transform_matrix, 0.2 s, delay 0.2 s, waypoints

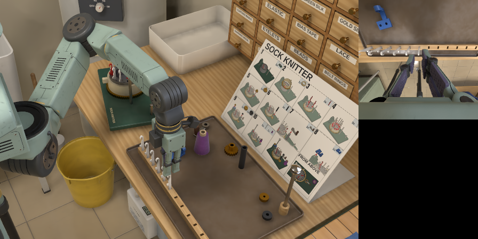R 548 -113 124, 0 0 -100, 3 -100 0, 17. Base. Camera 195 -811 1016, 35 64 -68, 88 -47 2
matrix: 1.000 0.030 0.001 0.548 0.030 -1.000 0.001 -0.113 0.001 -0.001 -1.000 0.124; gripper: 0.017
base: 0.000 0.000 0.000

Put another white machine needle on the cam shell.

matrix: 1.000 0.022 0.004 0.548 0.022 -1.000 -0.005 -0.113 0.004 0.005 -1.000 0.119
base: -0.001 0.000 0.000
